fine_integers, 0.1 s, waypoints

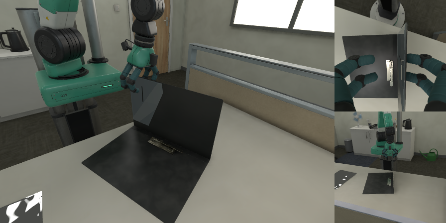R 295 169 207, -16 -9 -98, -33 94 -3, 48, tips 18 -32 130, 18 32 131, -18 32 130, -18 -31 130. Camera 788 -96 447, -67 54 -52, 61 79 3
29503,16947,20673,4875,-29294,875,4805,1841,-3216,13020,1842,3189,13105,-1842,3184,13029,-1842,-3137,13046

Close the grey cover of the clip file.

31798,12208,19438,4910,-28519,-649,4793,1841,-3198,13034,1842,3258,13047,-1842,3185,13017,-1842,-3124,13039
